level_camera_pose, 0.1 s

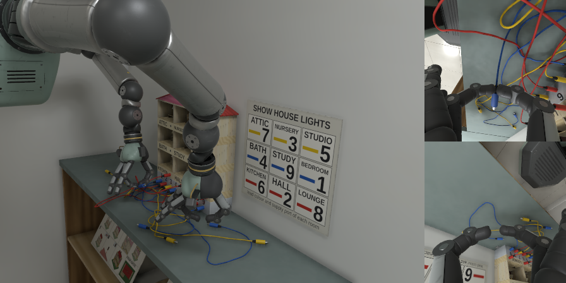R -6 411 835, 4 97 25, -98 0 17, 12, tips 0 -16 129, 23 102 129, 0 14 131, -23 103 129. L -224 468 1179, 14 97 -22, 73 5 68, 1, tips 0 11 129, 23 -90 139, 0 -7 131, -23 -90 139. Base. Camera 542, 1 25 97, 100 -4 0
R499603459504597525402500517012t500500500i500500500m500500500r500500500 L444617545514597478573505568001t500500500i500500500m500500500r500500500 B500500500

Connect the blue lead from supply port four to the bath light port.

Ri500499501r500501500 L446606550517597483552506585000t500499499m500503499
